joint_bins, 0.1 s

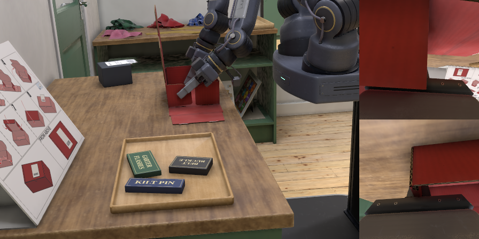R joints -16 45 -3 122 60 -26 -54, 468 -117 26, 49 0 -87, 0 100 0, 11. L joints -59 75 -55 128 -5 -41 48, 499 118 45, 78 0 -62, 0 100 0, 2. Torso joints 489. Base. Camera 541 1457 407, -2 -95 -31, -100 4 -6

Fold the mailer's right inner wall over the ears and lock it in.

128 128 128 128 128 128 128 1 128 128 128 128 128 128 128 0 128 128 128 128
